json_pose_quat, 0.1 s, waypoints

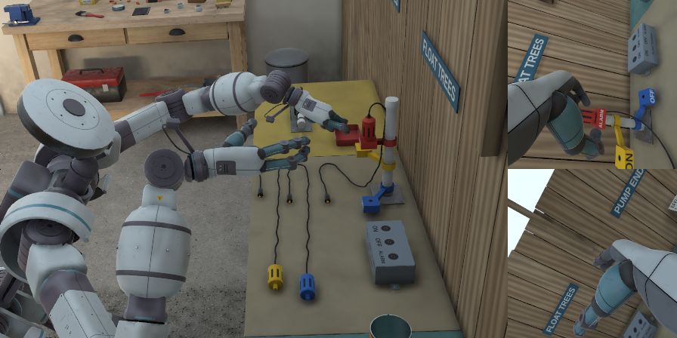R 667 -255 582, 70 72 3, 72 -69 -6, 119, tips 21 -14 152, 30 130 154, 6 130 155. L 910 324 261, 68 18 -71, -49 84 -25, 34, tips 24 -21 138, 23 -95 140, 9 -55 92. Base. Camera 598 -1403 1211, 1 85 -53, 100 -6 -7
{"right": {"position": [0.667, -0.255, 0.582], "rotation": [0.299, -0.649, -0.252, -0.653], "gripper": 0.119, "thumb": [0.021, -0.014, 0.152], "index": [0.030, 0.130, 0.154], "middle": [0.006, 0.130, 0.155]}, "left": {"position": [0.910, 0.324, 0.261], "rotation": [0.383, -0.285, 0.878, -0.019], "gripper": 0.034, "thumb": [0.024, -0.021, 0.138], "index": [0.023, -0.095, 0.140], "middle": [0.009, -0.055, 0.092]}, "base": [0.000, 0.000, 0.000]}

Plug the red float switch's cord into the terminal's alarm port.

{"left": {"position": [0.905, 0.329, 0.236], "rotation": [0.293, -0.368, 0.882, -0.041], "thumb": [0.023, -0.021, 0.138], "index": [0.023, -0.096, 0.140], "middle": [0.009, -0.055, 0.093]}, "base": [0.000, -0.001, 0.000]}
